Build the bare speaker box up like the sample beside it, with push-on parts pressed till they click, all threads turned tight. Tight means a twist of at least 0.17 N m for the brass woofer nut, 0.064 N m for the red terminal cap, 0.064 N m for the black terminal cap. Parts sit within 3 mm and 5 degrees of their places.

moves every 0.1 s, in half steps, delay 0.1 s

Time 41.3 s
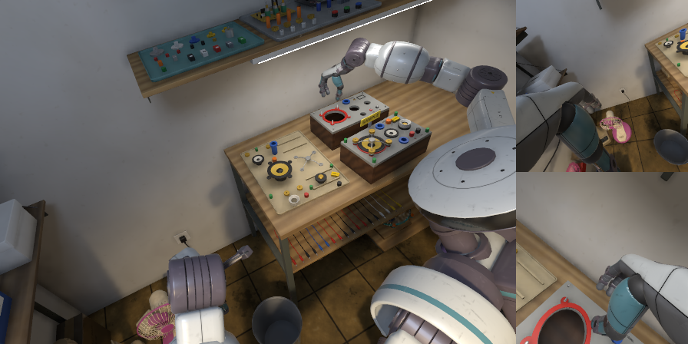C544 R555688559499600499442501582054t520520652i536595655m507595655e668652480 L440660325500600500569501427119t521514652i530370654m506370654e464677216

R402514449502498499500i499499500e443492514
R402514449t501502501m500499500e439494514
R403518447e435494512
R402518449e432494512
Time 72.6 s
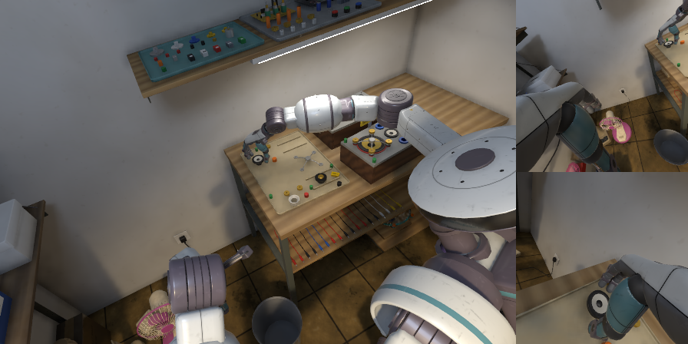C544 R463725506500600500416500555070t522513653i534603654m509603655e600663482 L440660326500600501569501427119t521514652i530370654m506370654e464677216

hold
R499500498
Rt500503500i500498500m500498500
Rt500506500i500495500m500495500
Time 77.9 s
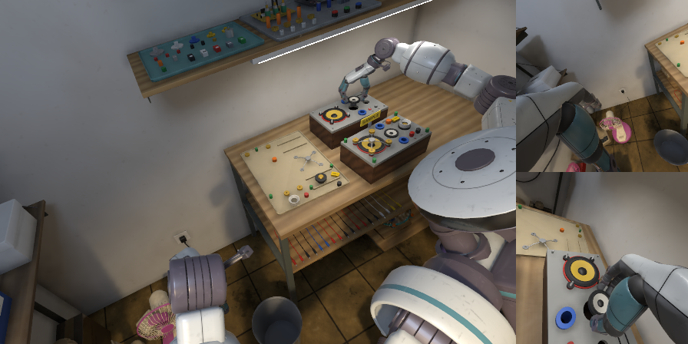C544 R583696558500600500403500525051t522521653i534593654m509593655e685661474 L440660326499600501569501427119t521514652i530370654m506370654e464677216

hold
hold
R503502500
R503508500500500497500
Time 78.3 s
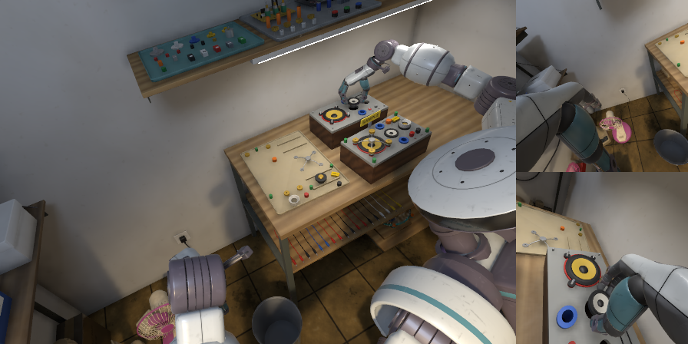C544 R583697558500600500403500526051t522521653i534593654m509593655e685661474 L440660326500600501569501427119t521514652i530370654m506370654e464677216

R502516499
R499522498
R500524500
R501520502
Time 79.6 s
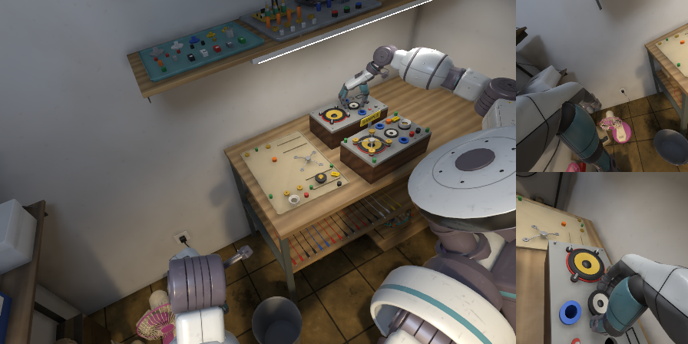C544 R584703558501600500403501526053t522520653i534593655m509593655e685663474 L440660326500600501569501427119t521514652i530370654m506370654e464677216

Rt500499500i500501500m500501500
Rt500497500i500503500m500503500
Rt500494500i500506500m500508500
Rt500496500
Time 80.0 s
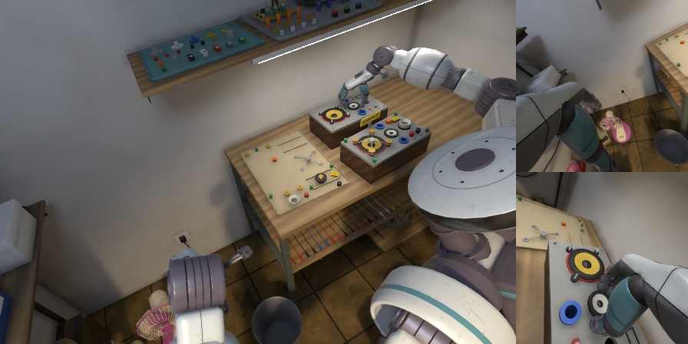C544 R584703558501600500403501526056t522519653i534595655m509595655e685663474 L440660326500600501569501427119t521514652i530370654m506370654e464677216

Rm500504500
Ri499501500
hold
R500498500
R502488499500500503500
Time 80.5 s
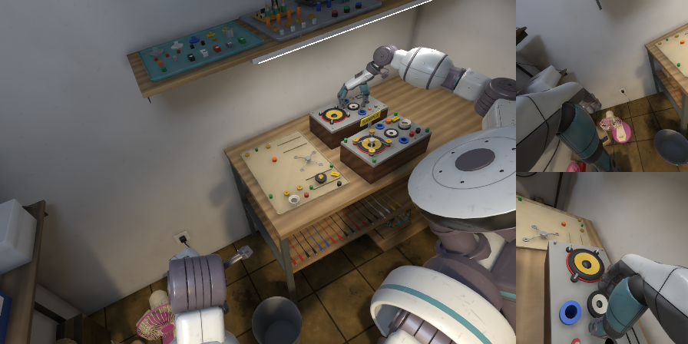C544 R584703558501600500403501526066t521515653i533600655m509602655e685663474 L440660326500600501569501427119t521514652i530370654m506370654e464677216

R503478500t500502500i500498500m500498500
R503482500t500506500i500495500m500494500
Rt500509500i500492500m500491500
Rt500511500i500490500m500489500
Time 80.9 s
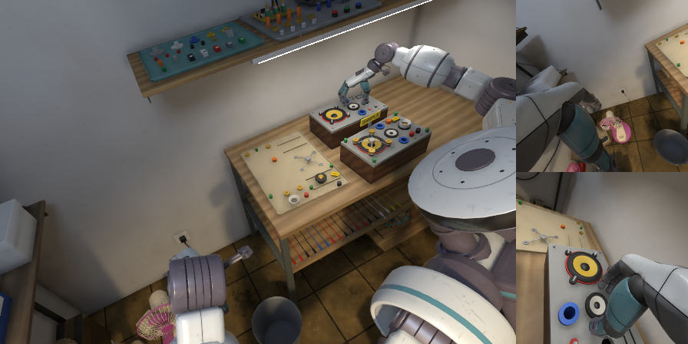C544 R584700558500600500403500526059t522518653i533597655m509598655e686662474 L440660325500600501569501427119t521514652i530370654m506370654e464677216

Rt500511500i500489500m500489500
Rt500510500i500494500m500494500
Rt500502500i500494500m500494500
Rt500503500
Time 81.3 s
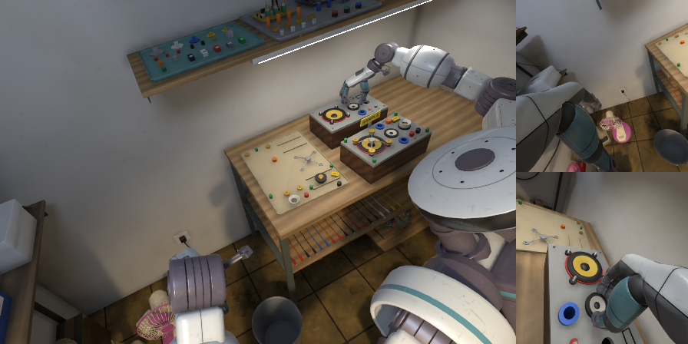C544 R584700558500600500403500526036t522530653i533586655m509587655e686662474 L440660326500600501569501427119t521514652i530370654m506370654e464677216

Rt500502499m500497499
Rt501514497i499493498m500493497
R500502500t500502500i500499500m500500499
R500508500t500504499i500497499m500497499
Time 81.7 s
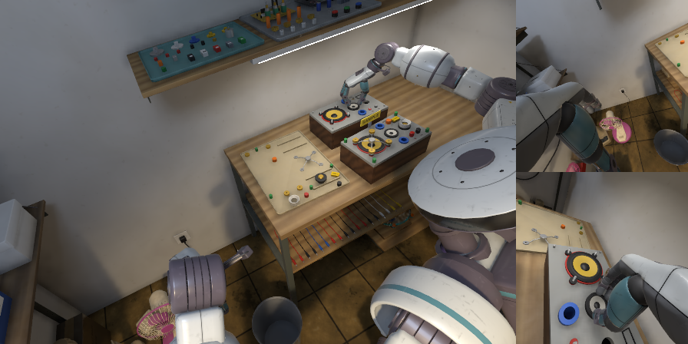C544 R584700558500600500403500526023t522537652i533580654m509581653e686662474 L440660326500600501569501427119t521514652i530370654m506370654e464677216

R501516502t499494502i501503501m500503502
R502522503m500502501
R502528503i500503501
R502538506500500500500t499495501i500504501
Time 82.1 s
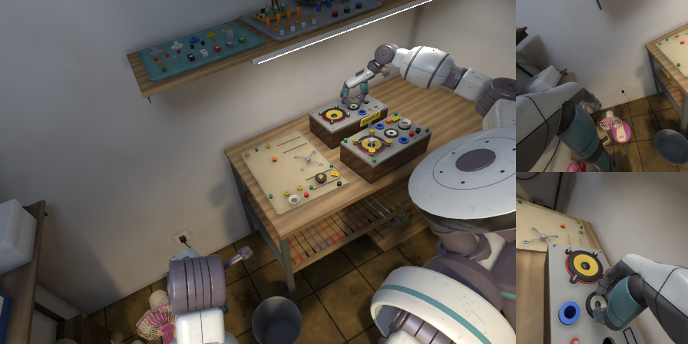C544 R584701558500600500403500526024t522537653i533580654m509582654e686663474 L440660325500600501569501427119t521514652i530370654m506370654e464677216

R503548508t499494501m500502501
R504558509t499493501i501505501
R504566512t499492502
R504568512t499491502i501505501
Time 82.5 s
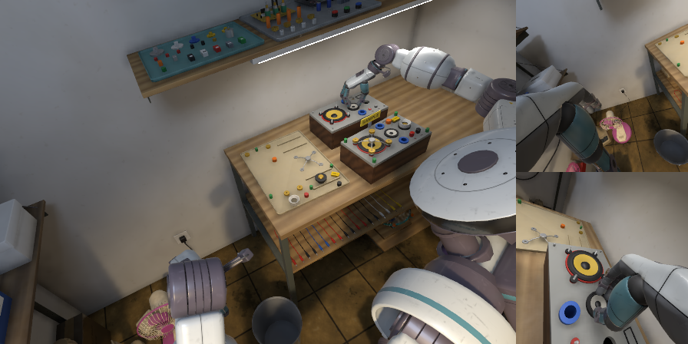C544 R584701558499600500403499526025t522537652i533581654m509583654e685663474 L440660324500600501569501427119t521514652i530370654m506370654e464677216

hold
Rt498490503i500506502
Rt498489503
R504566509i500507502m500502501
R503550508t498487503
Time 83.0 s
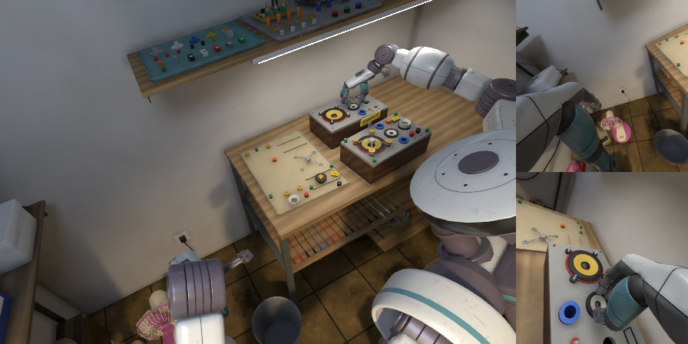C544 R584701558500600500403500526025t522537652i533581654m509583654e685663474 L440660324500600501569501427119t521514652i530370654m506370654e464677216

R502532506i501508502e509498496
R500514503t498485503e509492496
R502496499i501508501m500502501
R503478498t497487501m500501500
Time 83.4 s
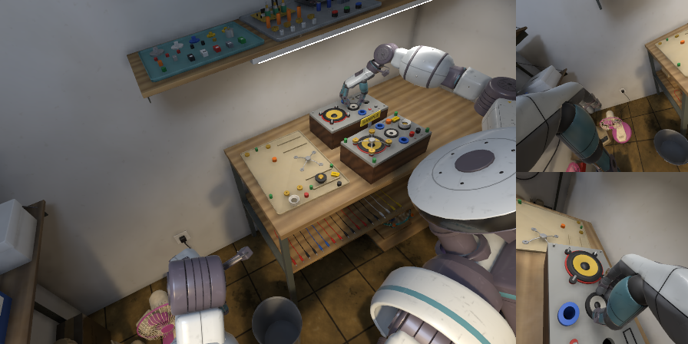C544 R584701558500600499403501526035t521529655i534584655m509584655e685662474 L440661325500600501569501427119t521514652i530370654m506370654e464677216

R498460497t500504499m500499500
R485458486501506502500t501509498i500496499
R476466477500512500500i499495499
R483480483500510500500t501505499i499495499
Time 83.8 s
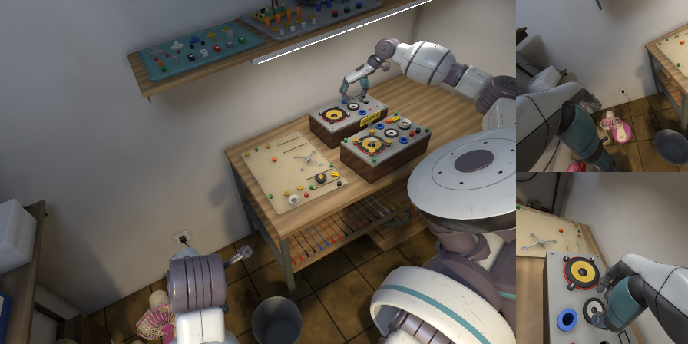C544 R582694556500600500404500528036t521529654i534587655m509584655e686661474 L440660325500600501569501427119t521514652i530370654m506370654e464677216

hold
hold
Rt500501500
hold
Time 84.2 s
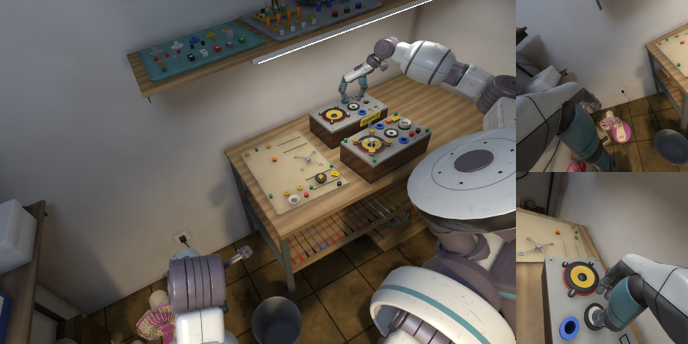C544 R581692555500600500405500531031t521532653i533584654m509583655e686660473 L440660326500600501569501427119t521514652i530370654m506370654e464677216

hold
Rt500499500i500502501m500499499
Rt500489502i499513503m499490493
Rt500473502i496530502m498474471
Rt500461499i492536499m499472452
Rt501468498i494532496m500483450
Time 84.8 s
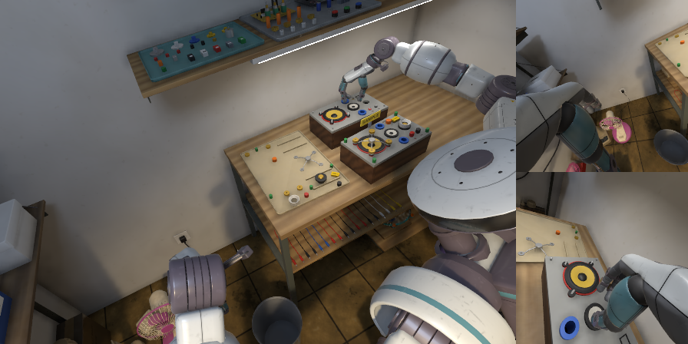C544 R581692555500600500405500531042t521522655i532597657m508571645e686660473 L440660326500600501569501427119t521514652i530370654m506370654e464677216

Rt500477496i492519496m501498469
Rm501500486
Rm501500495
hold
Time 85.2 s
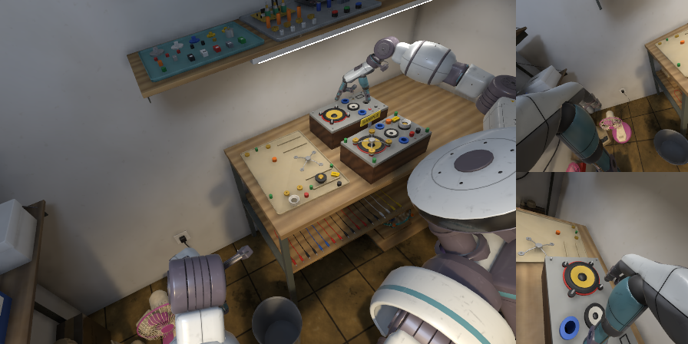C544 R581692555500600500405500531084t521488652i523629653m508555596e686660473 L440660326500600501569501427119t521514652i530370654m506370654e464677216

hold
hold
R483488487500508500500t500507502i499498501
R466478470500516500500t500511501i499495501
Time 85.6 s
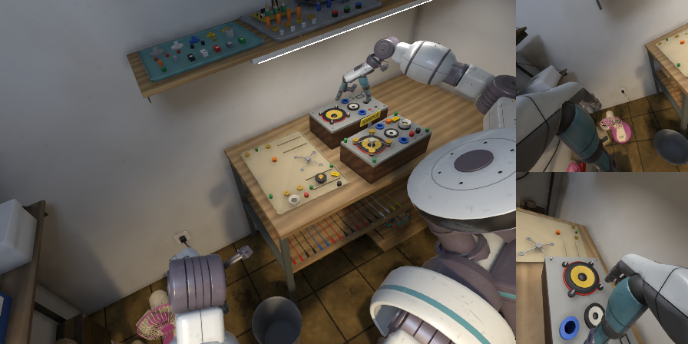C544 R581692555500600500405500532085t521486652i522628653m509554593e686660473 L440660326500600501569501427119t521514652i530370654m506370654e464677216

R445482451502526499500t501514501i500492501
R432496436502534499500t500512500i500490500e500488500
R423508430500538500500t500511500i500490500
R423514430500538500500t500511500i500490500
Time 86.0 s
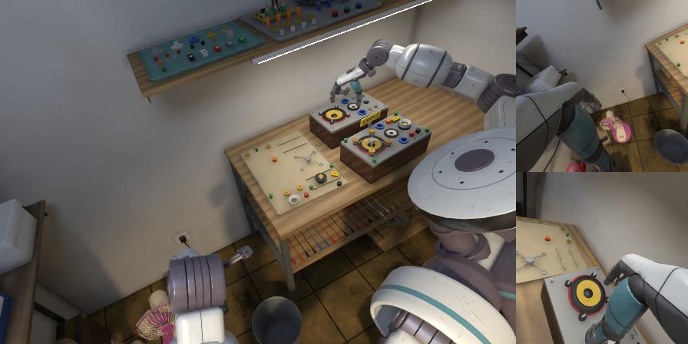C544 R568689543500600500414500551064t522502653i521617654m509554593e686659473 L440660325500600501569501427119t521514652i530370654m506370654e464677216

R423526430500538500500t500511500i500490500
R423526430500540500500t500512500i500489500
R423528430498540501500t500512500i500489500e455492520
R423532430498538501500t500510500i500489500e445486522
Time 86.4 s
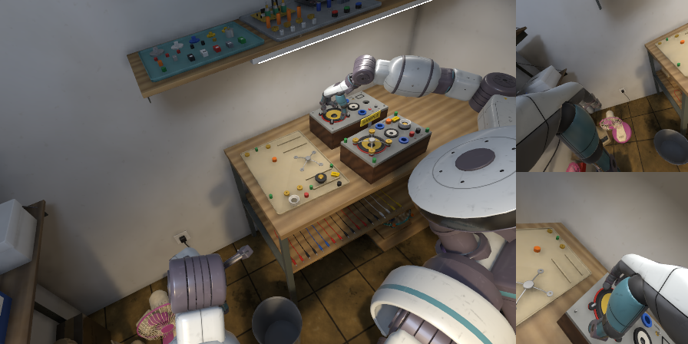C544 R552694529501600500432500573044t521515653i521604654m509554593e681658476 L440660326500600500569501427119t521514652i530370654m506370654e464677216

R423534430500538500500t500509500i500489500
R423540430500538500500t500508500i501489500
R422546433500538500500t500508500i501489500
R425550433500538500500t500501500i500496500m500500499e400502525
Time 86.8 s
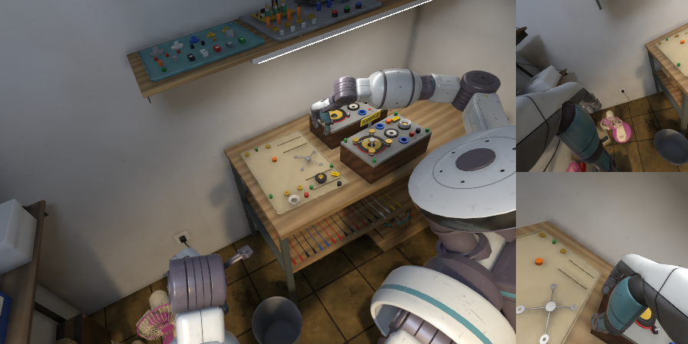C544 R536702513500600500455500589026t521526653i522591655m509554593e666657481 L440660326500600500569501427119t521514652i530370654m506370654e464677216

R431560438500534500500t501512497i502486497m500500497e404502520
R441566449500530500500t500499500i500499500m499500500
R465564468500518500500t500502501i500499501m500500501
R486554488t501507499i501494499m500500499
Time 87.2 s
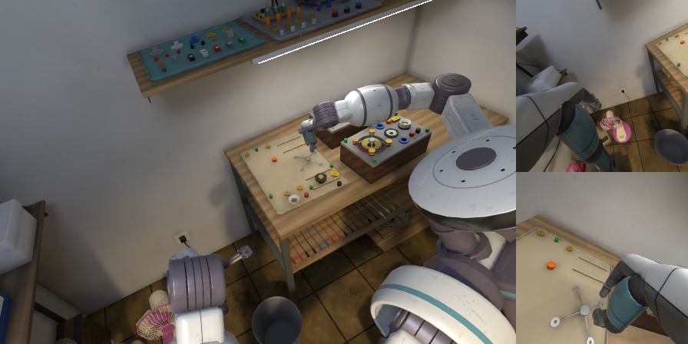C544 R522715501500600500477500597016t522532652i523582654m508554592e647658485 L440660325500600500569501427119t521514652i530370654m506370654e464677216

R499530498500502500500t500499501i500501501m500500501
Rt500499500
hold
hold
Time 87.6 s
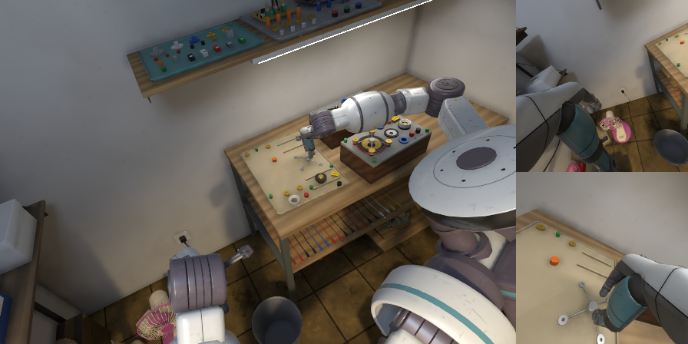C544 R522720501500600500479500598016t522532653i523584655m508554593e643661486 L440660326500600501569501427119t521514652i530370654m506370654e464677216

hold
hold
R496514501499498498500
R493528500
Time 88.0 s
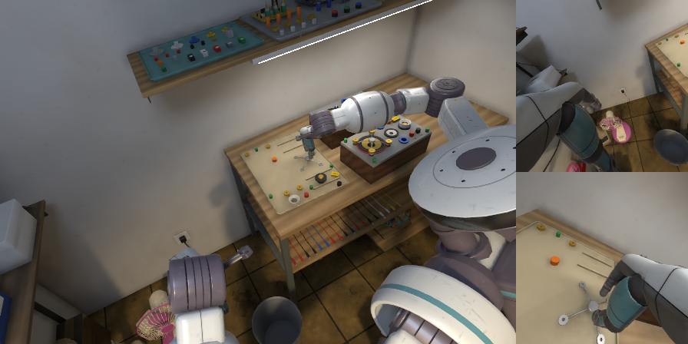C544 R522720501500600500479500598018t522531653i523584655m508554593e644661486 L440660326500600501569501427119t521514652i530370654m506370654e464677216

R494534499e491508501
R498528501e496504501
R500518500
R500512500
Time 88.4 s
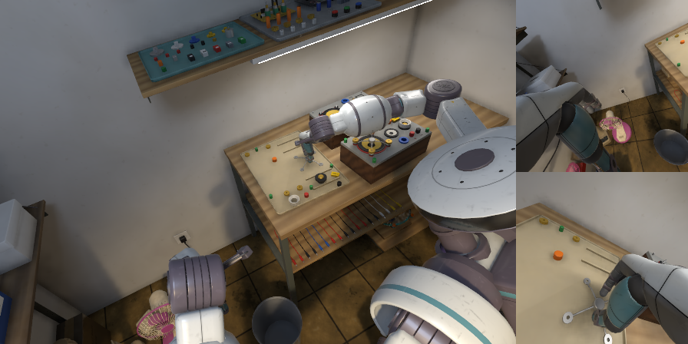C544 R521727501501600499478501598018t522531653i523584655m508554593e642663486 L440661326500600501569501427119t521514652i530370654m506370654e464677216

hold
hold
R500500500t500502500i500497499
Rt500505500i501493500
hold
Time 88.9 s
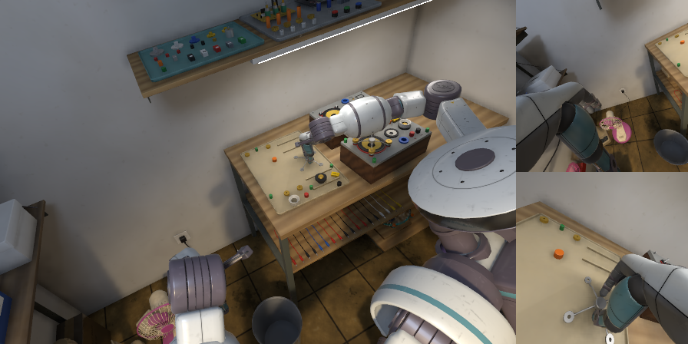C544 R521728501501600499478501598017t522531653i523584655m508554593e642664486 L440660326500600501569501427119t521514652i530370654m506370654e464677216

Rt499504500
Rt500499500
Rt500503499i500495498m500500499
Rt501507498i501491497m500500496
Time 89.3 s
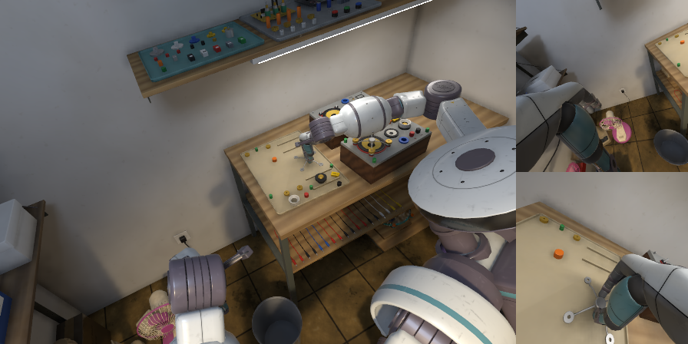C544 R521728501501600500478501598011t521535653i524579655m508554593e642664486 L440660326500600501569501427119t521514652i530370654m506370654e464677216

Rt501511498i501489497
Ri501491498m500500496
R500494500t501510498m500500496
R500488500i502490497m500500496
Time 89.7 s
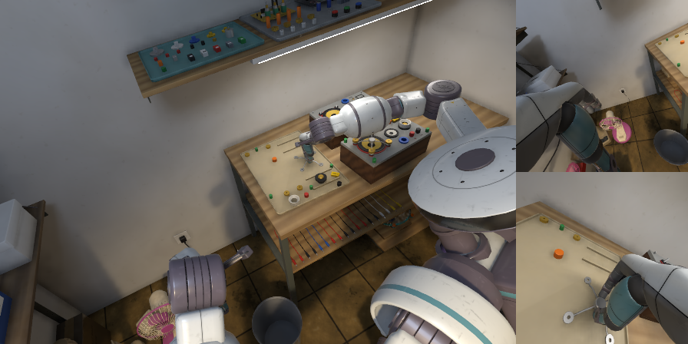C544 R521728501501600499478501598010t522536653i523577655m508554589e642664486 L440660326500600501569501427119t521514652i530370654m506370654e464677216

R500480500m500500496
R500476500
R500472500m500500496
R500472500
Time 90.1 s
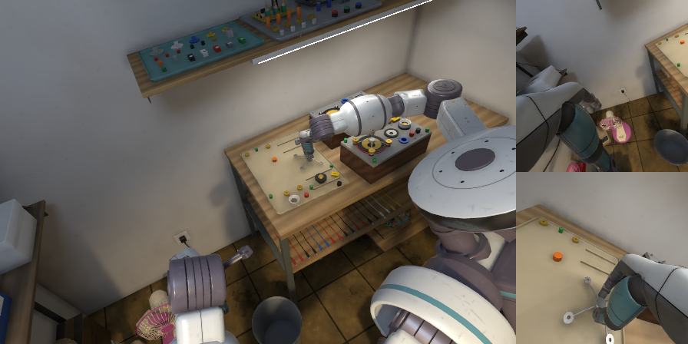C544 R521724501500600500478501598010t522536653i524577655m509555585e642663486 L440660326500600501569501427119t521514652i530370654m506370654e464677216

R500482500m500500496
R500494500
R500500500m500501497
hold
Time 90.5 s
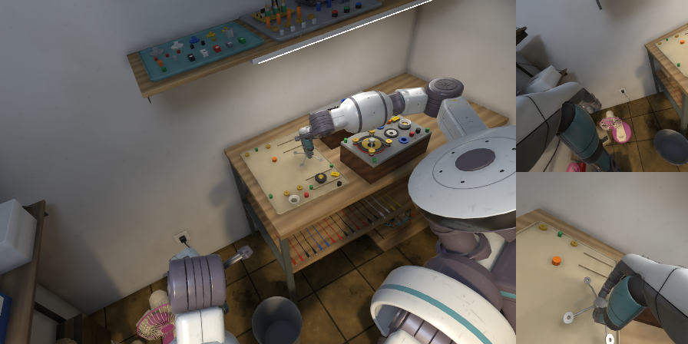C544 R521720501501600499478501598010t522536653i524577655m509555580e642661486 L440660326500600501569501427119t521514652i530370654m506370654e464677216

R500496500
R500474500e504484499
R504448502e506472498
R512424513500498500500e515470497
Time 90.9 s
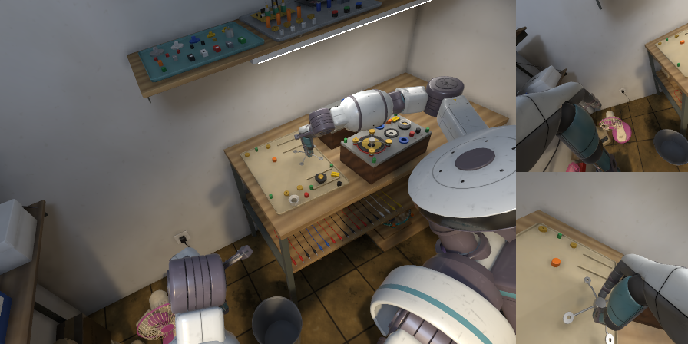C544 R521717501500600500478500598010t522536653i524577655m509556579e642660486 L440660326500600501569501427119t521514652i530370654m506370654e464677216

R524414527500496500500e528472495
R537416545500494500500e541474493
R549428558500492500500e552480490
R557446570499492498500e561488489
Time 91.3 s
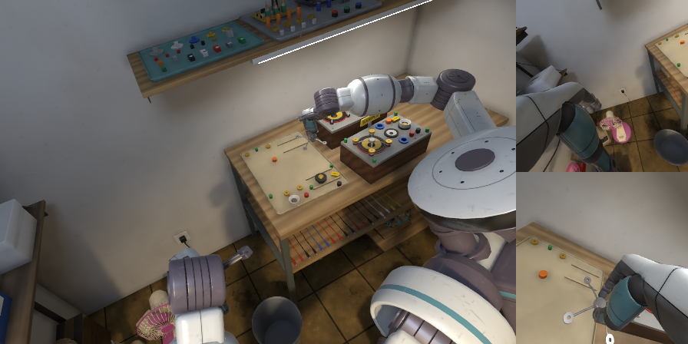C544 R527700508501600500475500597010t522536653i524577655m509556579e648654485 L440661325500600501569501427119t521514652i530370654m506370654e464677216

R561454575500490500500e560490487
R566470578500490500500
R565474581500490500500
R567482583500490500500
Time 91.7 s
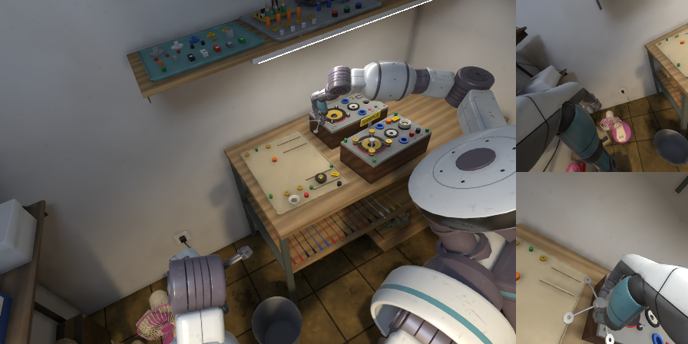C544 R540691524501600499468501595010t522536653i524577655m509556579e661653482 L440661326500600501569501427119t521514652i530370654m506370654e464677216

R567488583500488500500e550506487
R567498580500488500500e547504486
R562506573501490502500
R543518550
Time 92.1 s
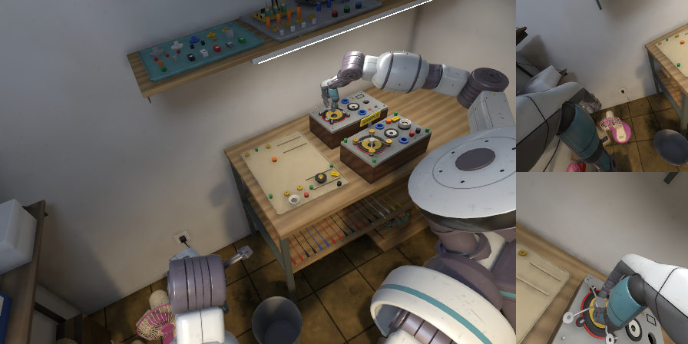C544 R554689541501600499460502592010t522536653i524577655m509556579e671654479 L440660326500600501569501427119t521514652i530370654m506370654e464677216

R521528526500498500500
R504520509t502510497i501491497
R501508502502500499500
hold
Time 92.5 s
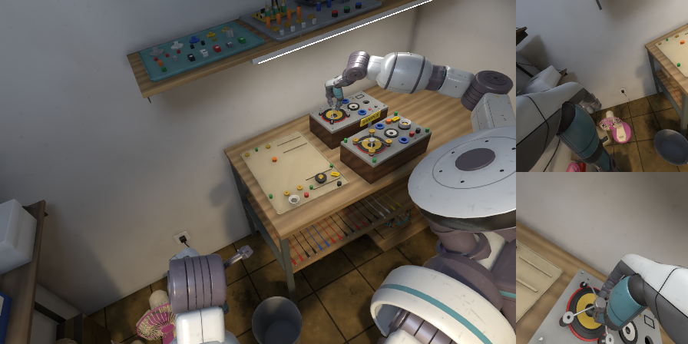C544 R558694547501600499458502591010t522536653i524577655m509556579e674657478 L440660326500600501569501427119t521514652i530370654m506370654e464677216

hold
R499504498503498500500
R499508498503496500500
R499510498
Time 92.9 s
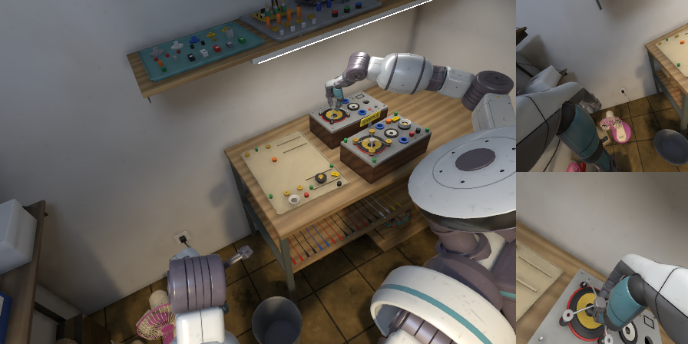C544 R558694546501600500457500590010t523536653i524577654m509556579e675657478 L440660326500600501569501427119t521514652i530370654m506370654e464677216

R500508500
R500506500
R502506499
R502512499
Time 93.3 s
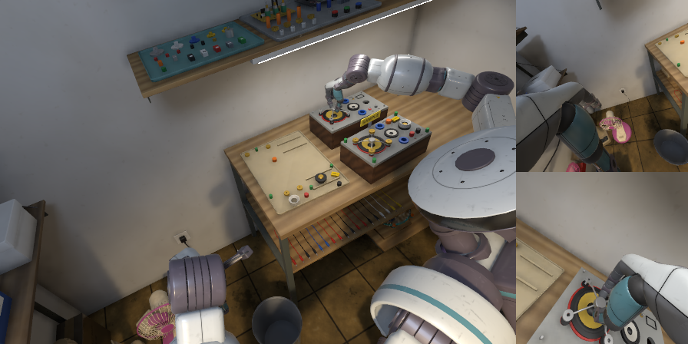C544 R558696546501600501457500590010t523536653i524577654m509556579e675657478 L440660326500600501569501427119t521514652i530370654m506370654e464677216

R501518502
R501522502
R500524500
R500522500
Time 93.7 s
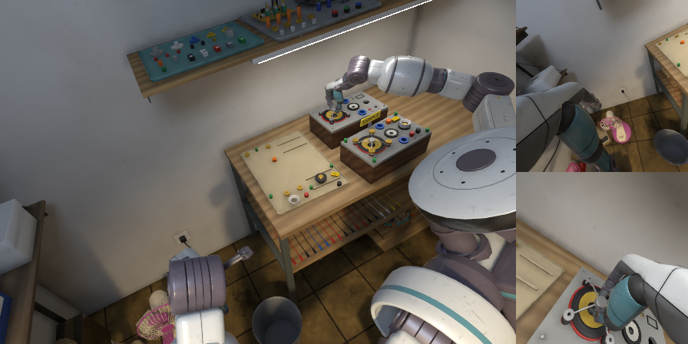C544 R558697546501600501457499590009t522537652i524578654m509556579e676658478 L440660325500600501569501427119t521514652i530370654m506370654e464677216

hold
hold
hold
Rt499504499
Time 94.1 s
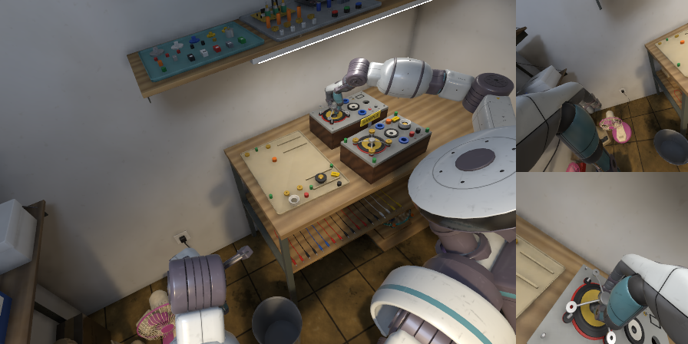C544 R558700546501600501457500590000t523543651i525570652m509556579e676659478 L440660326500600501569501427119t521514652i530370654m506370654e464677216

Rt499502500i500497500
R500496500
Rt500503500
Rt501505499i501496499
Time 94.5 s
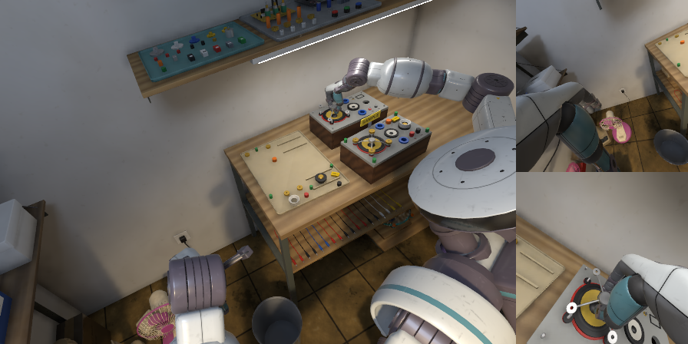C544 R558699546501600501457500590000t522542651i525569653m509555579e676659478 L440660325500600501569501427119t521514652i530370654m506370654e464677216

hold
Rt501506499i501495499
hold
R500496500
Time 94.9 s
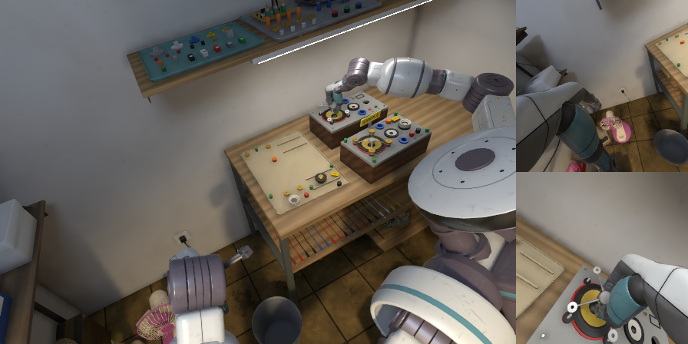C544 R558699546501600501457500590000t522544651i525568653m509555579e676659478 L440660326500600501569501427119t521514652i530370654m506370654e464677216

R500488500t500505499i500496499
R500480500i500495499
R500472500
R494470492t501505499e494484502
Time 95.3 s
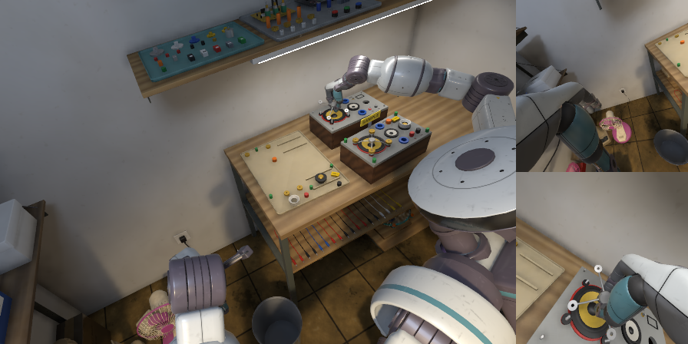C544 R558696546501600501457500590000t522545652i525567653m509556579e676658478 L440660326500600501569501427119t521514652i530370654m506370654e464677216

R481470477t501506499
R461478459i501495499
R441492441t501507498
R430508430e460492514
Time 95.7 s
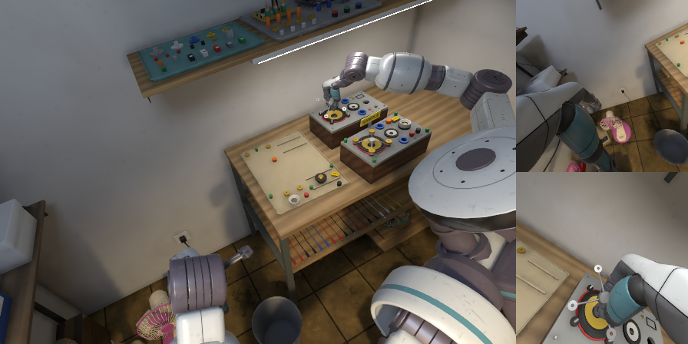C544 R553691540501600501457500590000t522545652i525567654m509556579e673656479 L440660326500600501569501427119t521514652i530370654m506370654e464677216

R428520426e458492513
R429526425e453494514
R430532427498500501500
R433542430
